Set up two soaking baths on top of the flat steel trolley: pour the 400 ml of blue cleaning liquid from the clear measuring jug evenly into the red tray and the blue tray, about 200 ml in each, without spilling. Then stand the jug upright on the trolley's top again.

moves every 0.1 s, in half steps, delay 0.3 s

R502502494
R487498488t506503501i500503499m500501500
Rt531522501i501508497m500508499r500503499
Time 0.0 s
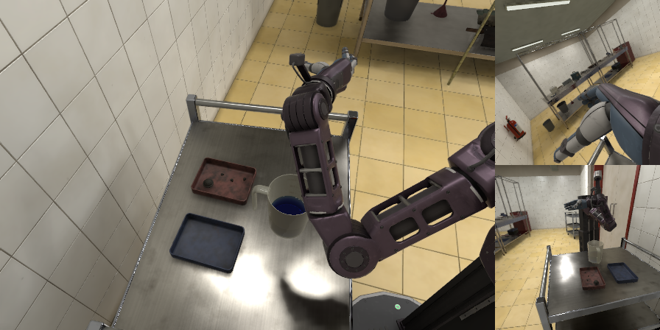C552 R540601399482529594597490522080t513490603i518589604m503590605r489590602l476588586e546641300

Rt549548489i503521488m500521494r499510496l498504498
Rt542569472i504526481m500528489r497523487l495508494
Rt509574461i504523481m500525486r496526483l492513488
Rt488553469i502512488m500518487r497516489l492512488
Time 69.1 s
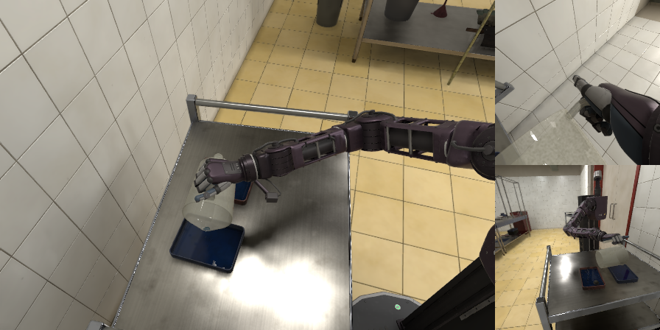C552 R469653348424562482442422476000t554580567i516534555m504535553r493528553l486526554e577645379

hold
hold
hold
hold
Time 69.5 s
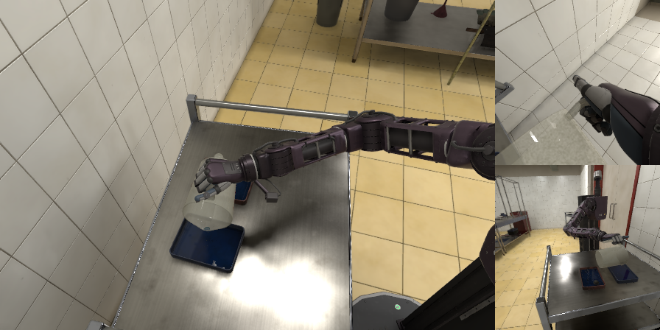C552 R469653348424562482442422476000t554580567i516534555m504535553r493528553l486526554e577645379

hold
hold
hold
hold
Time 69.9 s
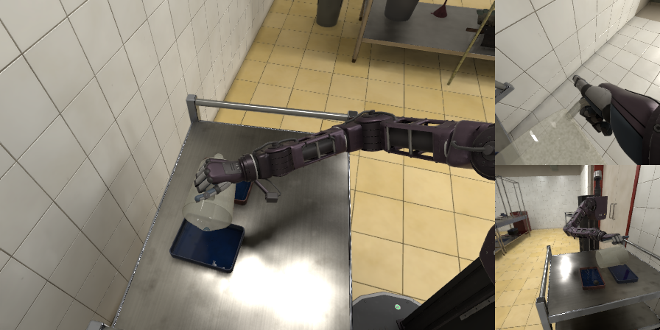C552 R469653348424562482442422476000t554580567i516534555m504535553r493528553l486526554e577645379

hold
hold
hold
hold
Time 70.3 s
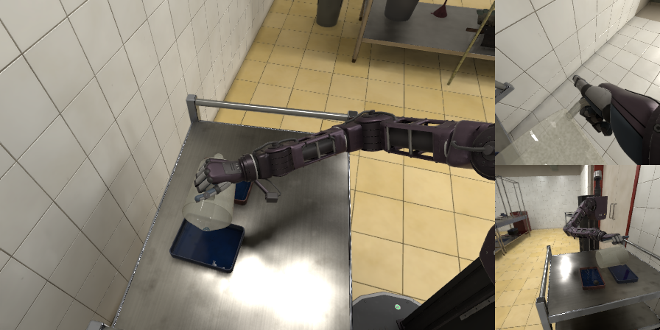C552 R469653348424562482442422476000t554580567i516534555m504535553r493528553l486526554e577645379

hold
hold
hold
hold
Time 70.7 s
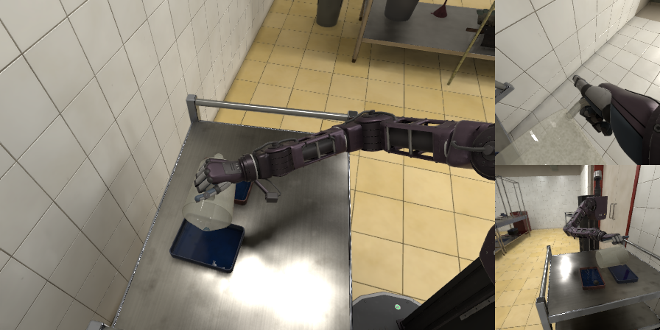C552 R469653348424562482442422476000t554580567i516534555m504535553r493528553l486526554e577645379

hold
hold
hold
hold
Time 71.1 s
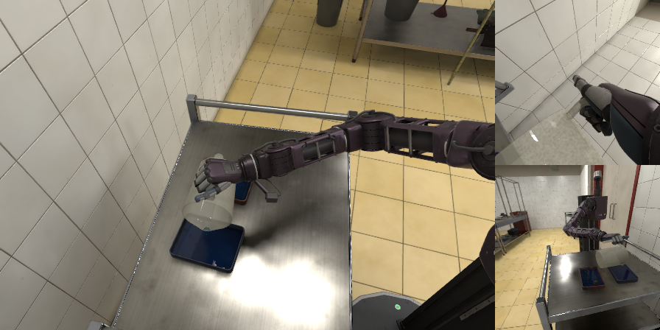C552 R469653348424562482442422476000t554580567i516534555m504535553r493528553l486526554e577645379

R497506488
R496506485504500498500
R497506478510500497500
R496504475515500496500
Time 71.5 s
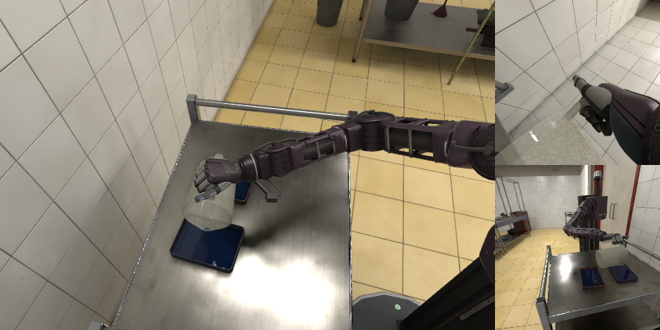C552 R469653348424562482442422476000t554580567i516534555m504535553r493528553l486526554e577645379

R494504471518500496500
R494504471518500496500
R494506471517500497500
R496506472517500497500
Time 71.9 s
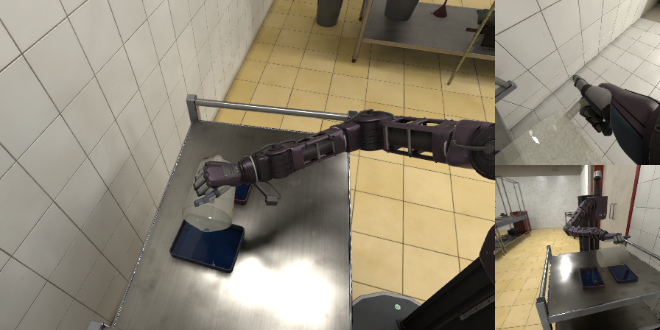C552 R469653346424564486441424471000t554580567i516534555m504535553r493528553l486526554e576644379

R496506475512500497500
R494508481510500497500
R495506486
hold
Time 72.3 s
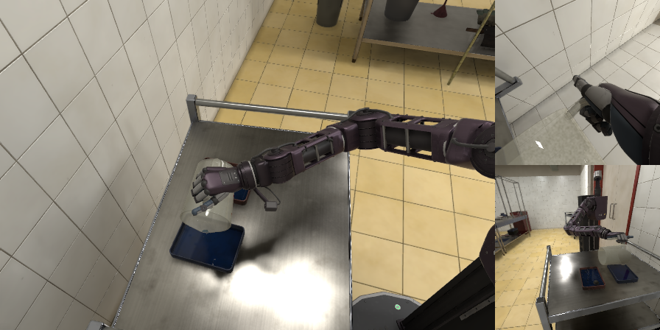C552 R468652342425566493441428464000t554580567i516534555m504534553r493528553l486526554e573642378

hold
hold
hold
R496508492
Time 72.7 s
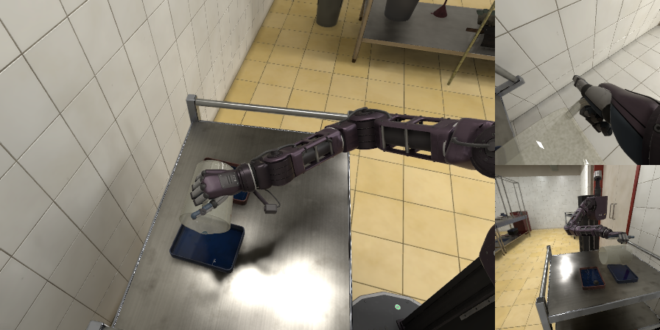C552 R468652341425566494440429462000t554580567i516534555m504534553r493528553l486526554e572641378

hold
hold
R497506490495498496500
R498506489488498496500
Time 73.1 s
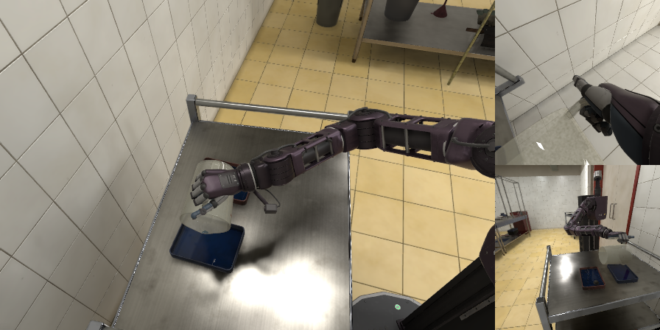C552 R468652341425566494440429462000t554580567i516534555m504534553r493528553l486526554e572641378

R498502486478498493500
R499502484470498493500
R499498484464498491500
R500498483460498490500
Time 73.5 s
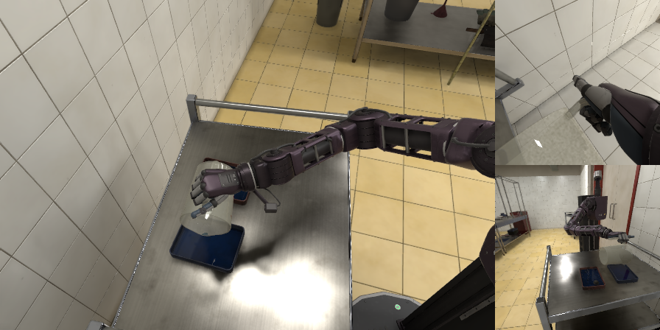C552 R468652341426566490440428466000t554580567i516534555m504534553r493528553l486526554e572641378

R500494483458496489500
R503496482458496489500
R509494487458496489500
R517496490458498489500
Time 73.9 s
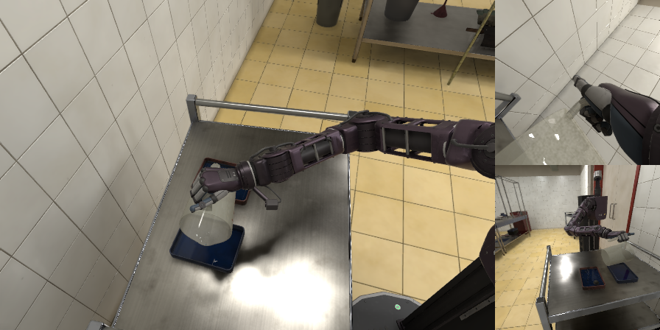C552 R469650339430566473436425483000t554580567i516534555m504535553r493528553l486526554e573643377

R526496495459498488500
R531500498459496488500
R538502503459496488500m500498502
R543504509461498486500m500497503
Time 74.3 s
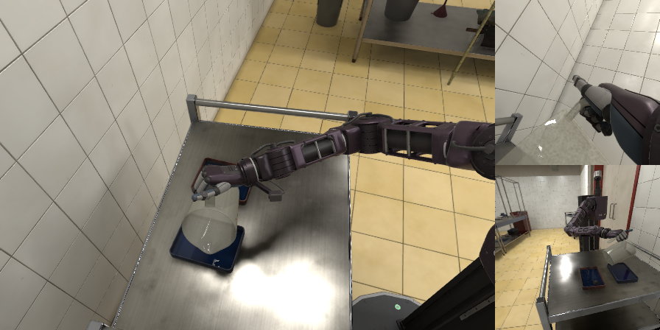C552 R471647338434559454432427503000t554580567i516534555m504535553r493528553l486526554e575645377

R548504513461500486500m501497503
R548508516461500486500m501499501
R551516518459500485500m500501499
R550524520460498483500
